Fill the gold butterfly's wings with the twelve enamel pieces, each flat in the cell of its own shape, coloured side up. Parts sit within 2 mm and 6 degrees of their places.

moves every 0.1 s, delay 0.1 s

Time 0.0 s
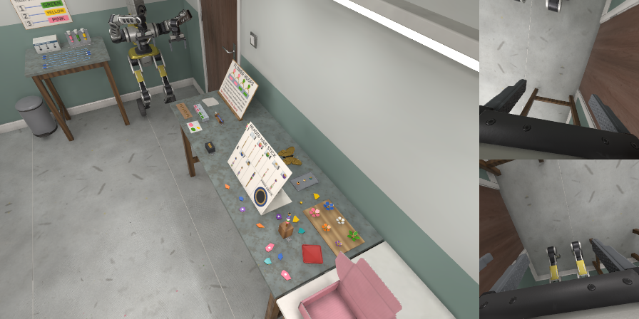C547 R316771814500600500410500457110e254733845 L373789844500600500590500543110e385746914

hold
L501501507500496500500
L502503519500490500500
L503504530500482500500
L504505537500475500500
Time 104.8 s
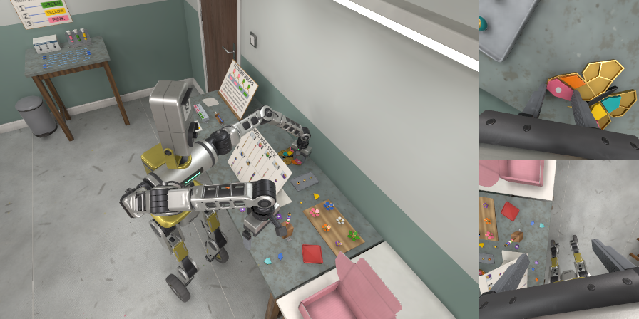C547 R520711367500600500432500426110e450673373 L593823551501600500421501561053e533728543

hold
hold
hold
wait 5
L500488498500499500500
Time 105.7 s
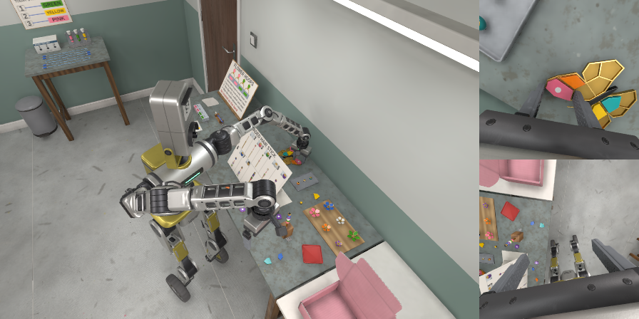C547 R520711367500600500432500426110e450673373 L593823551501600500421501561050e533728542

L500473497500496500500
Re500500500 L501459496500492500500e481498516
L502450494500488501500
L504446487500485501500
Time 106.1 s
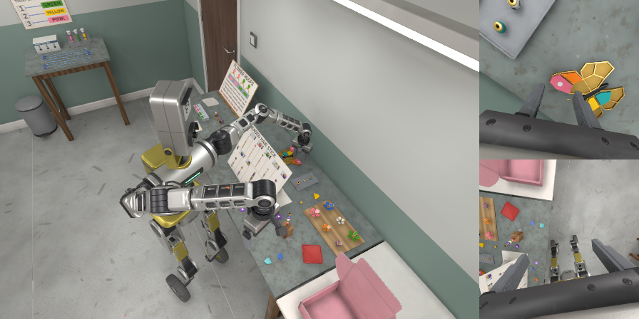C547 R520711367500600500432500426110e450673373 L594809549501600500416501555050e525728549

L506446479500482500500
L509452470500480500500
L512458461500480501500
L514466453500479501500
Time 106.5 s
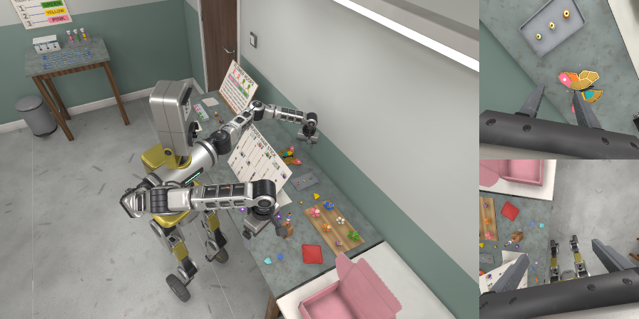C547 R520711367500600500432500426110e450673373 L597789541501600500406501533050e525727549

L515474448500478501500
L516483446500477501500
L517489444500477500500
L517495443500477500500
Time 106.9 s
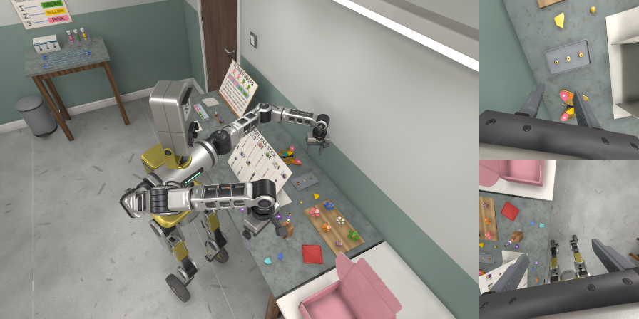C547 R520711367500600500432500426110e450673373 L604776519500600500400500500050e535724541

L516498442500476500500
Re501500500 L514501441500477500500e523492464
L510503441500478500500
L506504442500478499500
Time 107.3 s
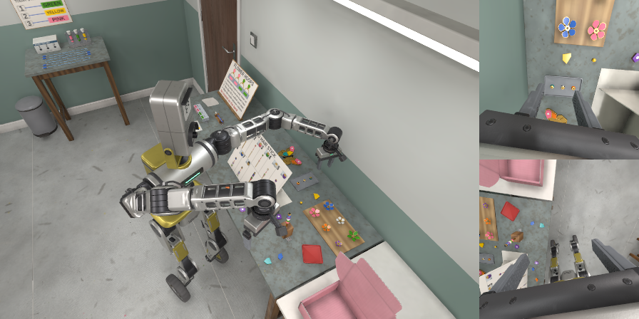C547 R520711367500600500432500426110e450673373 L611776493500600500406500465050e547722526

L501506441499479500500
L494507441499480500500
L488509443500481500500
L481510446500484499500
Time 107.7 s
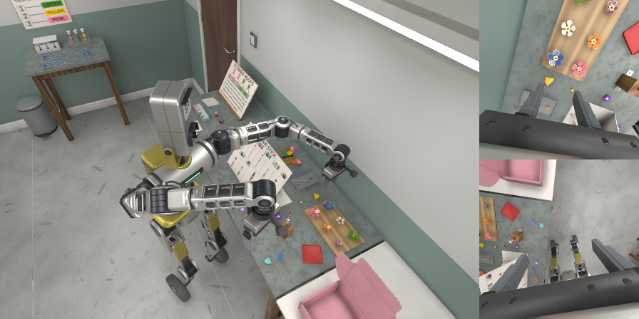C547 R520711367500600500432500426110e450673373 L612778467500600499422499437050e554721510

L475511447500486499500
L470512451500490500500
L465513454500495500500e502501482
L461513458499498500500e502500484
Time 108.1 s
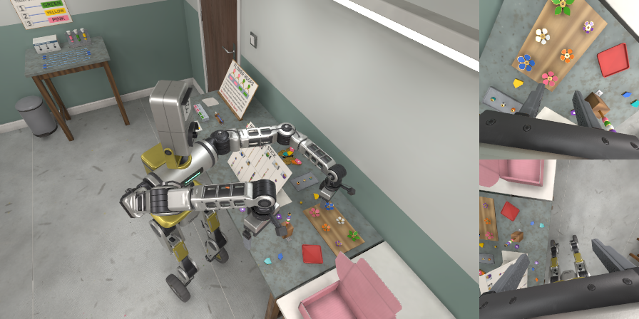C547 R520711367500600500432500426110e450673373 L602783443500600500437500423050e556722499

L457513461e501500485
L454514464e501502484
L453514466e501505482
L453516468
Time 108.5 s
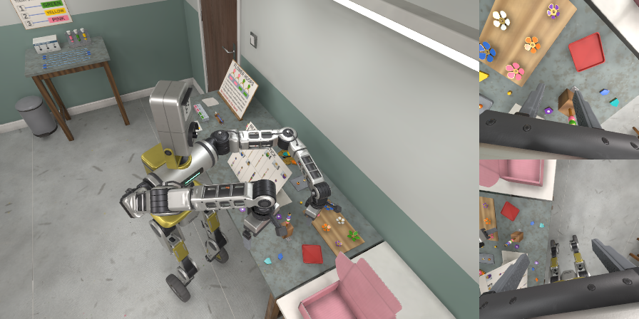C547 R520711367500600500432500426110e450673373 L583789425501600499438500422050e557722492

L452517468
L452517469
L453518469
L454521470
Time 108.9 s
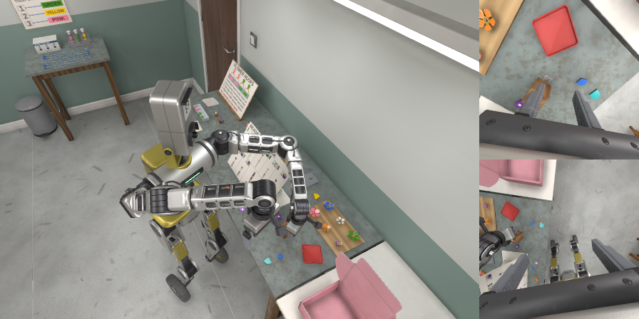C547 R520711367500600500432500426110e450673373 L562796410500600499438500422050e557726481

L455523471
L461525475e490511466
L469528480
L480527487
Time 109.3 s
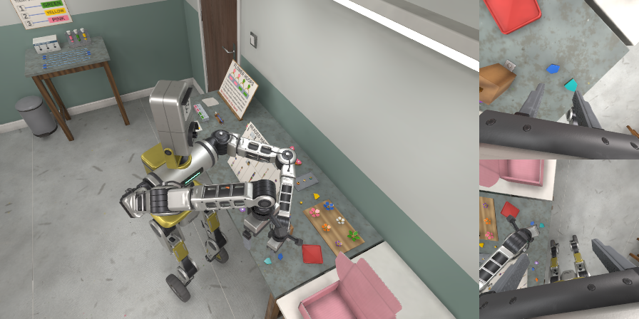C547 R520711367500600500432500426110e450673373 L543806397500600500438500422050e553731466

L490524494
L497514498
hold
L500500500
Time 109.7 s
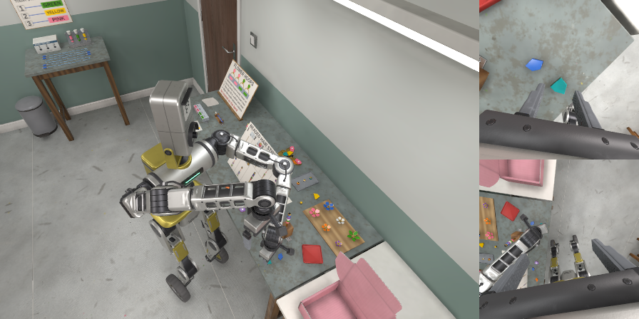C547 R520711367500600500432500426110e450673373 L537816394500600499438500422050e551736460

hold
L500501500
L499507501
L498514502500499500491
L498515502
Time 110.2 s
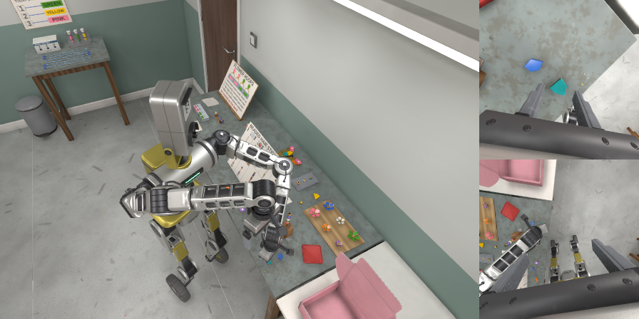C547 R520711367500600500432500426110e450673373 L537819394500600499438499421042e550738460

L500513501
L500508500
L500503500
L500501500
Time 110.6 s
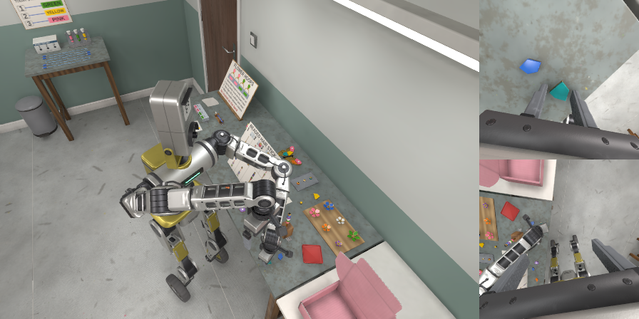C547 R520711367500600500432500426110e450673373 L537823394500600499439499421041e550740460

L500501500500500500486
L500500500
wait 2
L500500500500500500494
hold
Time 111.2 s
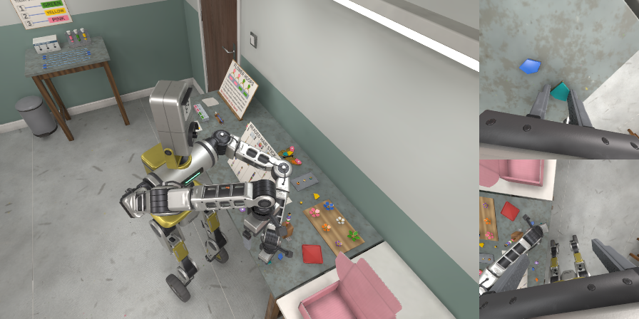C547 R520711367500600500432500426110e450673373 L537823394500600499439499421031e550740460

hold
L501486500
L502470501
L504456503
L507449506
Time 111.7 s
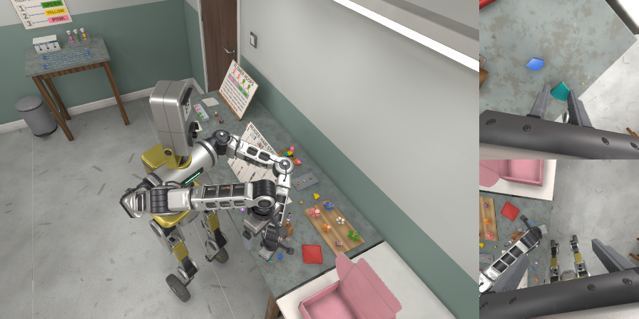C547 R520711367500600500432500426110e450673373 L538812395500600499439499421031e552734463

L512445510501501500500
L518446515
L525452521500501500500
L532458526500502501500
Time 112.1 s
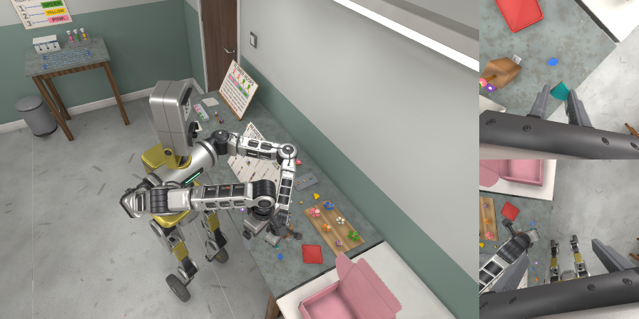C547 R520711367500600500432500426110e450673373 L544791400501600499438500422031e555725469

L538467530e505483535
L542475533500501500500
L544482535
L546488536500501500500
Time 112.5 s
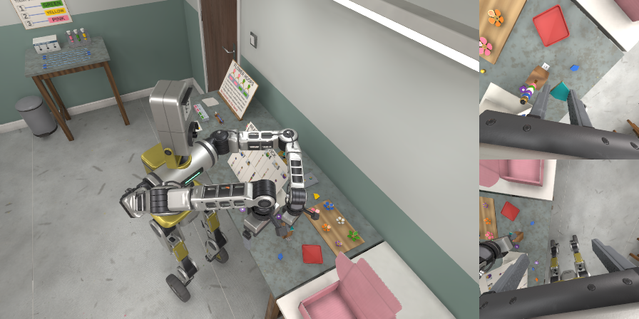C547 R520711367500600500432500426110e450673373 L561777414500600499436499423031e557718485

L547494537500502500500
L546499538
L545502540
L543504541501501499500
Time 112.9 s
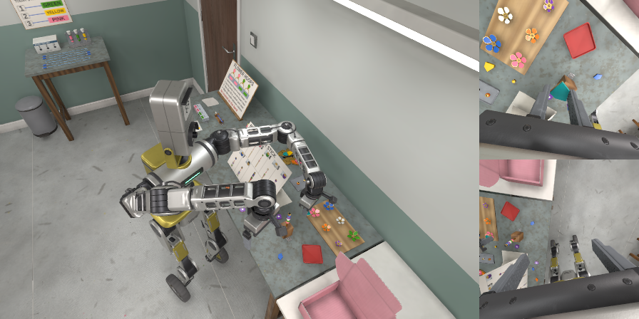C547 R520711367500600500432500426110e450673373 L581775431500600498435498424031e556718499

L540505544500502499500
L537506547
L532507550500501500500e494500522
L526509552
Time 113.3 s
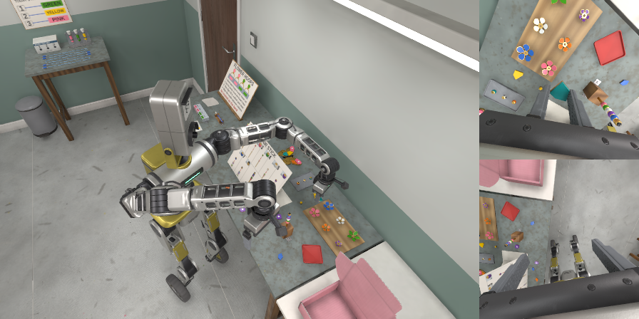C547 R520711367500600500432500426110e450673373 L598777452500600498433499426031e554721509

L520510554500501500500
L514512557
L507513558
L501513558
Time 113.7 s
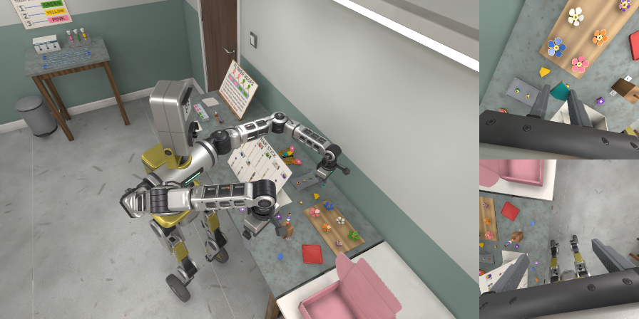C547 R520711367500600500432500426110e450673373 L605782477500600498432499426031e550722520

L494514557
L489515556
L484516555
L481516554
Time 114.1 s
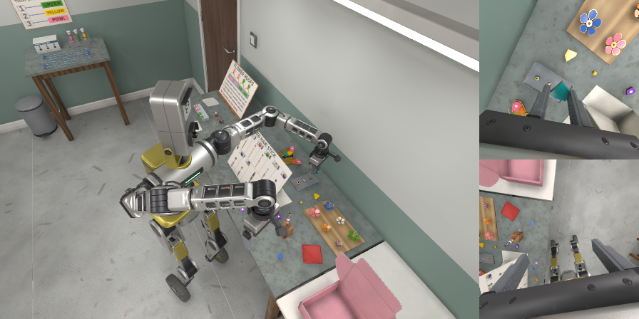C547 R520711367500600500432500426110e450673373 L602789502500600498432499426031e540724535

L479517554
L479519553e470503525
Re501502501 L479520552e471504522
L479522551e472503518
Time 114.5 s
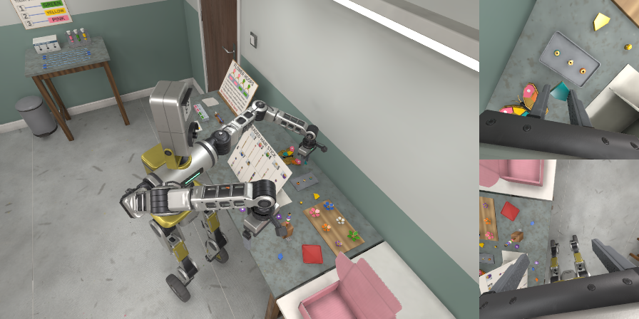C547 R520711367500600500432500426110e451673373 L592797526500600499432499426031e527725548

L479525550
L479528548
L481530540
L485530531e492504503
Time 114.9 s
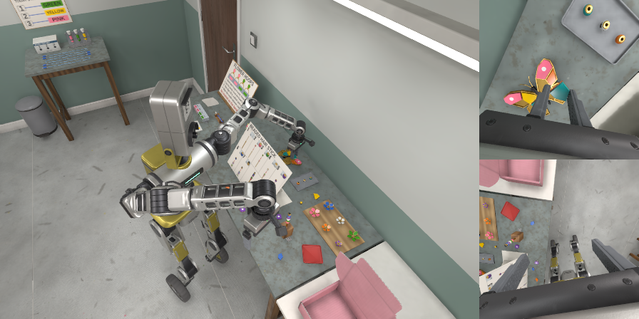C547 R520711367500600500432500426110e450673373 L582808548500600499432499426031e517726554

L489528520e499506500
L494523511e503505498
L497513504
hold
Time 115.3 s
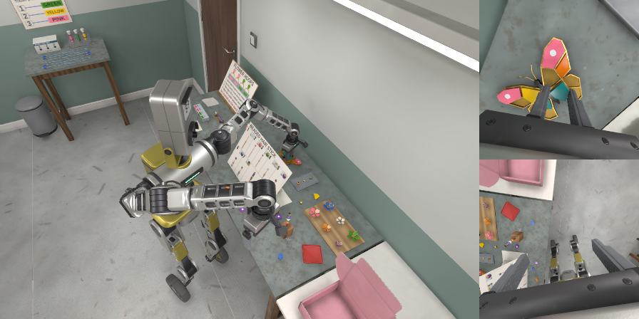C547 R520711367500600500432500427110e450673373 L578820555500600499432499426031e516728555

hold
hold
L500502501
L499505502
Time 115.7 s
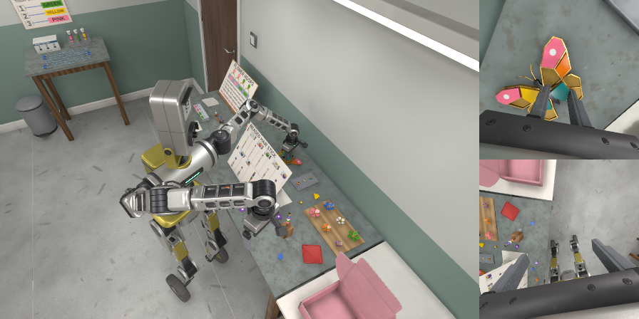C547 R520711367500600500432500426110e450673373 L578820555500600499432499426031e516728555

L499505501
L499504501
L499503500
L500502500
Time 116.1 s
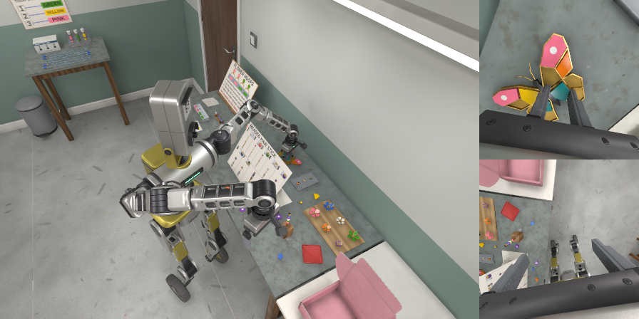C547 R520711367500600500432500426110e450673373 L577822556500600499432499426031e516728554

hold
hold
L500500500500501500510
L500500500500501500505
hold
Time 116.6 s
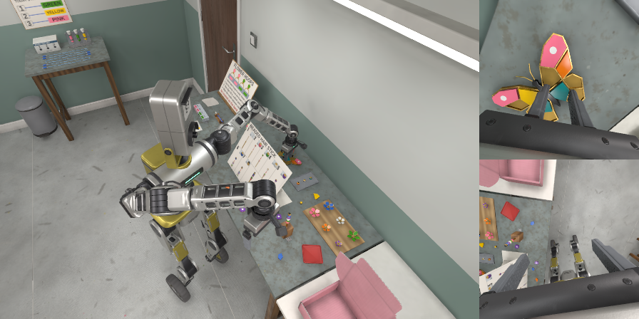C547 R520711367500600500432500426110e450673373 L577822556500600499432499427041e517728554

hold
hold
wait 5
L501488497500496500500
L504477492500490500500
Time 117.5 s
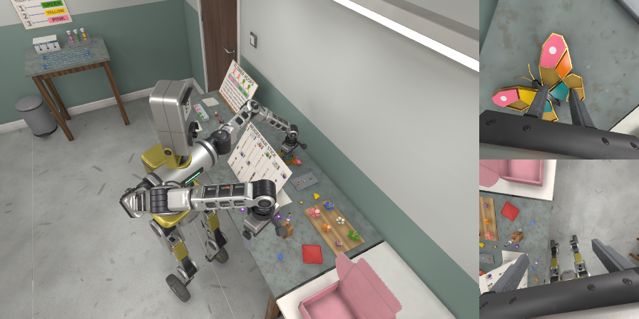C547 R520711367500600500432500426110e450673373 L577822556500600499432499426036e517729554

L509476480500481500500
L514480467500473500500
L516486463500469500500e514499493
L516491464500468500511e514502492
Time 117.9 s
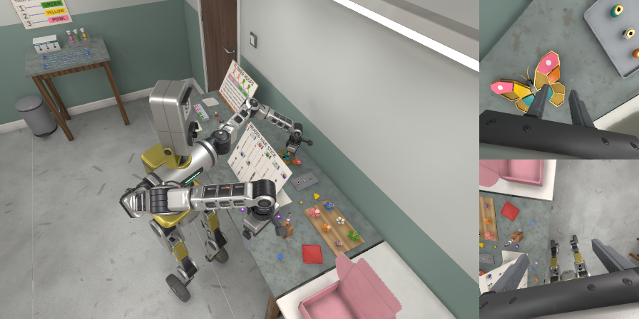C547 R520711367500600500432500426110e450673373 L582812545501600499459499409036e517726554

L516495466500468500500
L514497467500467501500
L514498469500467501500
L514499470500468500500
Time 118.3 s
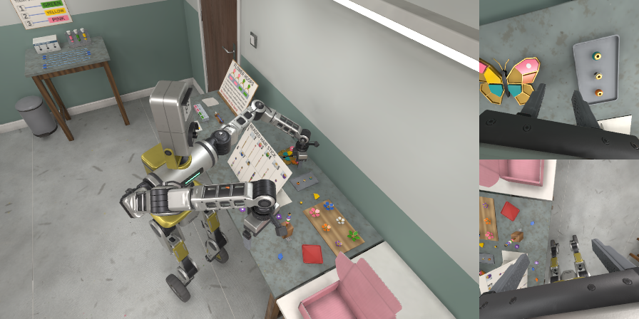C547 R520711367500600500432500426110e450673373 L590810529500600499514499401047e526726548

L513499470500468500500
L513499470500467500500
L513500470500467500500
L514500469500468500500
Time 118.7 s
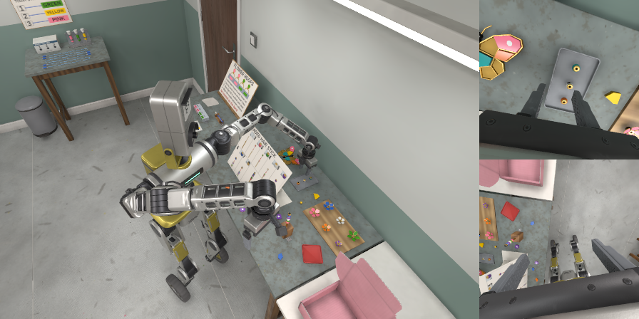C547 R520711367500600500432500426110e450673373 L595809517501600499554499416047e532726543

L514500469500468500500
L514501468500468500500
L515502467500468500500e521499474
L516503465500468500500
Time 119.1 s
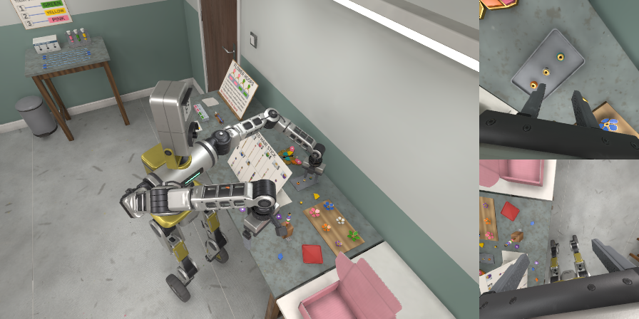C547 R520711367500600500432500426110e450673373 L602810503500600499587499452047e541727535

L517504463500469500500
L515508464500471500500
L511513474500479500500
L506516487500488500500
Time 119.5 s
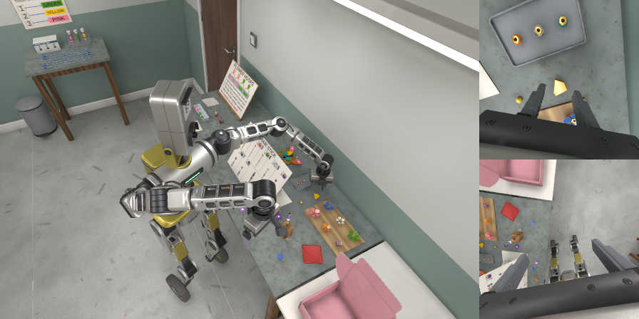C547 R520711367500600500432500426110e450673373 L609813487500600500600500494047e550728520

L502511496500494500500
hold
hold
hold
hold
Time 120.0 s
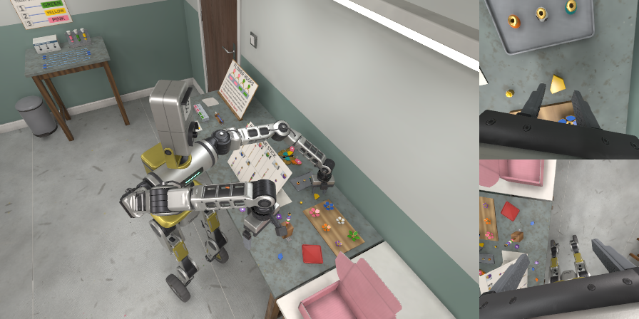C547 R520711367500600500432500426110e450673373 L610816486500600500600500502047e552730515

L500507498500501500500
L500514497500502500493
L500516498
L500512500
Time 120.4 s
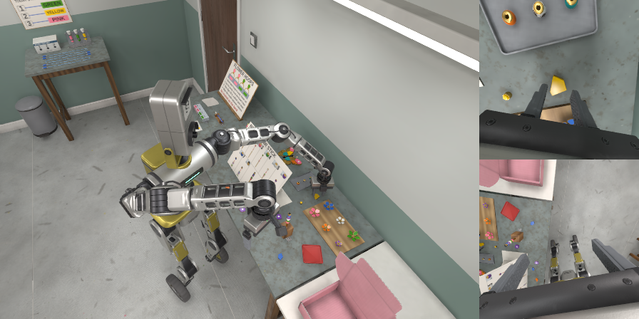C547 R520711367500600500432500426110e450673373 L610820485500600500600500501040e552732513

L500507500
L500503500
hold
hold
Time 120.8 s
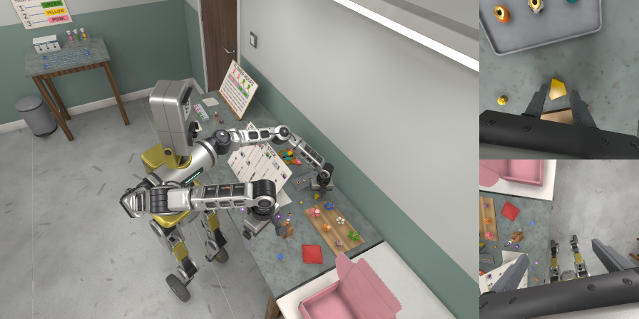C547 R520711367500600500432500426110e450673373 L610823485500600500600500501040e552734512

L500500500500500500486
hold
hold
L500500500500500500494
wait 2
L499488503500503500500
